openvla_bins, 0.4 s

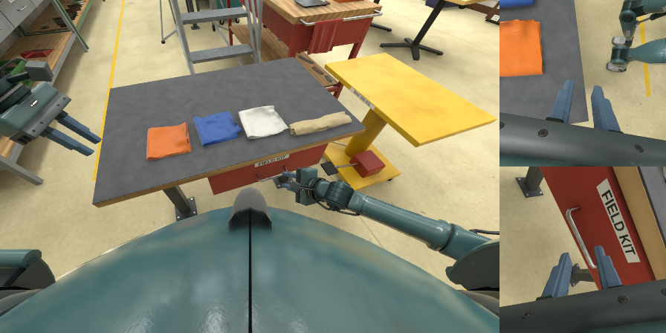R 130 48 664, -49 -13 86, -2 -99 -16, 33. L -357 -49 415, 42 53 74, 1 81 -58, 26. Base. Head 0 54. Camera 1299, 0 -58 -81

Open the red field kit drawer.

125 132 148 169 120 101 76 128 128 128 128 128 128 59 128 128 128 128 128
